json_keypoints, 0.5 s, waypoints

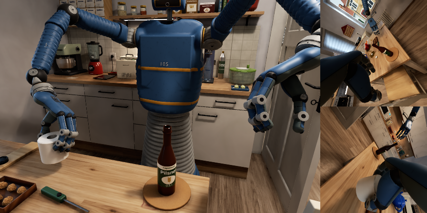R 830 -286 873, 47 0 -89, -1 100 0, 91, tips 27 12 198, 37 130 200, 7 129 200, -22 124 194. L 815 523 1061, 43 10 -90, -26 96 -2, 84, tips 26 -20 198, 37 -130 200, 7 -130 200, -22 -131 194. Camera 1413 344 1293, -91 -27 -32, -28 96 0
{"right": {"points": [773.7, -286.2, 979.0, 830.1, -341.7, 873.0, 829.0, -230.5, 872.5], "thumb": [26.6, 12.4, 198.2], "index": [36.8, 130.3, 200.2], "middle": [6.9, 128.7, 199.9], "ring": [-21.5, 124.3, 193.7]}, "left": {"points": [763.4, 511.4, 1169.0, 801.6, 573.2, 1060.3, 828.9, 473.1, 1062.6], "thumb": [26.4, -20.0, 198.2], "index": [37.2, -129.5, 200.0], "middle": [7.0, -129.9, 199.9], "ring": [-22.2, -130.6, 194.0]}}

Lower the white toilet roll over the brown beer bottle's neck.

{"right": {"points": [773.9, -149.9, 1113.1, 836.8, -188.5, 1007.0, 820.8, -93.8, 1006.6], "thumb": [26.7, 23.2, 198.2], "index": [36.7, 124.3, 200.0], "middle": [6.9, 124.7, 199.3], "ring": [-21.6, 124.0, 193.6]}, "left": {"points": [763.3, 511.6, 1168.9, 801.5, 573.6, 1060.3, 828.9, 473.3, 1062.4], "thumb": [26.6, -20.2, 198.3], "index": [37.2, -129.7, 200.0], "ring": [-22.2, -130.8, 194.0]}}
